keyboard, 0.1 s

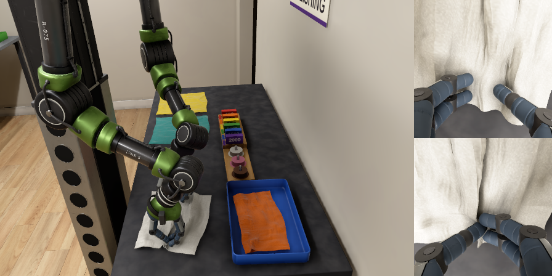R -139 719 675, 2 100 0, 100 -2 -1, 0, tips 0 -6 143, 12 4 145, -12 6 145. L -134 719 860, 2 100 0, -100 2 1, 24, tips 0 21 145, 12 -20 147, -12 -20 146. Base. Camera 737, -2 50 86, 100 5 0

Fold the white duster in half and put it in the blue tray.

L> x10
